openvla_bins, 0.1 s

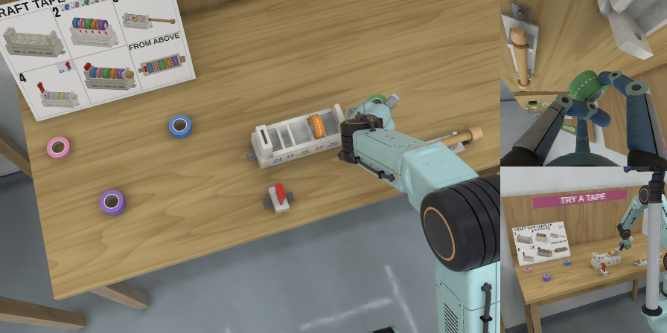R 295 -121 1171, 35 -29 89, -37 -92 -15, 51, tips 0 28 103, 33 15 148, -33 15 148. Base. Camera 1189, 1 -34 -94

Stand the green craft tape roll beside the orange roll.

125 126 121 122 135 117 66 128 128 128 128 128 128 128 128 128 128 128 128
